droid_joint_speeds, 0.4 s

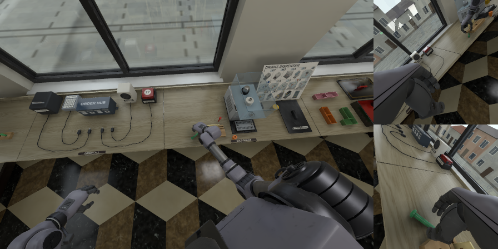R joints -9 2 89 8 -44 -9, 419 -274 49, 0 0 -100, 99 11 0, 36, tips 15 22 124, 23 72 125, 5 72 125, -11 40 66, -27 38 59. L joints -19 59 118 70 -53 -28, 389 390 249, 0 0 -100, -71 71 0, 31, tips 15 -24 124, 22 -69 126, 5 -69 125, -13 -70 122, -33 -70 110. Torso joints 613. Base. Camera 208 -33 942, 32 -22 -92, -57 -82 0

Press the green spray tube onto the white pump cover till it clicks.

[0.08, 0.00, -0.32, 0.08, 0.22, -0.10, 0.75, 0.000, 0.006, 0.000, -0.001, -0.014, 0.000, 0.000, -0.011, 0.000, 0.000, 0.000, 0.000, 0.000, 0.000, 0.000, 0.00, 0.00, 0.00, 0.00, 0.00, 0.00, 0.69, 0.000, 0.000, 0.000, 0.000, 0.000, 0.000, 0.000, 0.000, 0.000, 0.000, 0.000, 0.000, 0.000, 0.000, 0.000, 0.000, 0.000, 0.000, 0.000]
